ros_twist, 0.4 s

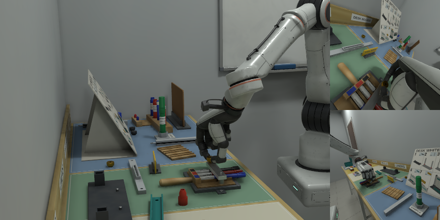R 476 185 41, 1 0 -100, 37 -93 0, 8, tips 25 45 155, 26 85 156, 9 63 98, -14 59 88, -31 58 80. Base. Camera 682 1458 483, -5 -98 -21, -100 6 -3

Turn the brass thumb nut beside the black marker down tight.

twist: {linear: {x: 0.000, y: 0.000, z: 0.000}, angular: {x: 0.00, y: 0.00, z: 0.00}}
gripper: {position: 0.014}
thumb: {thumb_x: -0.028, thumb_y: -0.015, thumb_z: 0.003}
index: {index_x: 0.020, index_y: 0.014, index_z: 0.004}
middle: {middle_x: 0.000, middle_y: 0.000, middle_z: 0.000}
ring: {ring_x: 0.000, ring_y: 0.000, ring_z: 0.000}
little: {little_x: 0.000, little_y: 0.000, little_z: 0.000}
cmd_vel: {linear: {x: 0.000, y: 0.000}, angular: {z: 0.000}}
